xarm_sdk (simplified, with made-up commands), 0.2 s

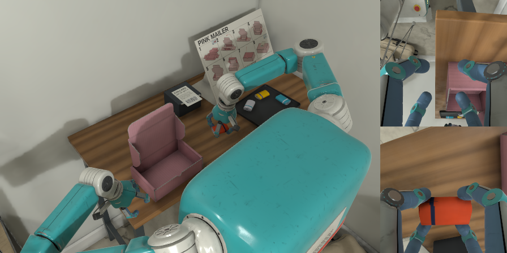R 394 -247 909, 14 -2 -99, 91 39 12, 47, tips 0 -29 122, 31 0 122, 0 31 122, -32 0 122. L 366 164 893, -2 -47 -88, 72 60 -34, 50, tips 0 32 123, 32 0 123, 0 -31 123, -32 0 123. Base. Camera -217 481 1841, 52 -49 -70, -69 -72 -1
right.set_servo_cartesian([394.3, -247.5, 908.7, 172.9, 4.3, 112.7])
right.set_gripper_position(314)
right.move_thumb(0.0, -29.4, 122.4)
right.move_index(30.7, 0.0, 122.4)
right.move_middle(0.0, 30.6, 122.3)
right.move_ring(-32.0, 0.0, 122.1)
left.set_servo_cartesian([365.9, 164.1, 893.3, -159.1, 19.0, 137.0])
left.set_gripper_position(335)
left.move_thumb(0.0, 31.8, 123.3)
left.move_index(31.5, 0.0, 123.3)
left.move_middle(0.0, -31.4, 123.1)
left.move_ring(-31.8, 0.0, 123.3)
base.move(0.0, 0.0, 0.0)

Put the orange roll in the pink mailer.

right.set_servo_cartesian([398.1, -180.1, 906.0, 171.7, 6.5, 124.6])
right.set_gripper_position(214)
right.move_thumb(0.0, -18.9, 118.8)
right.move_index(15.6, 0.0, 117.4)
right.move_middle(0.0, 15.0, 117.2)
right.move_ring(-17.0, 0.0, 117.3)
left.set_servo_cartesian([365.7, 163.9, 893.2, -159.1, 19.0, 137.1])
left.set_gripper_position(336)
left.move_index(31.6, 0.0, 123.3)
left.move_middle(0.0, -31.5, 123.1)
left.move_ring(-32.1, 0.0, 123.5)
base.move(0.1, 0.0, 0.0)
